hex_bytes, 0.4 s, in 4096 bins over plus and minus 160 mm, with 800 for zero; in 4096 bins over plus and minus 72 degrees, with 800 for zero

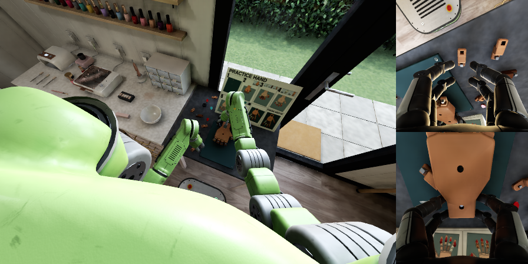R 181 751 416, 1 100 -1, -93 1 38, 49, tips 18 -34 145, 18 31 145, -18 30 145, -18 -31 145. L -13 746 286, 10 99 10, -69 0 73, 28, tips 18 22 146, 18 -22 147, -18 -22 147, -18 22 147. Base. Camera 794, 0 90 44, 100 0 0

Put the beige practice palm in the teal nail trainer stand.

7FE805870800800800BA4800800800800800800800800800800800800800800800800800800C79800800800800800800800800800800800800800800800
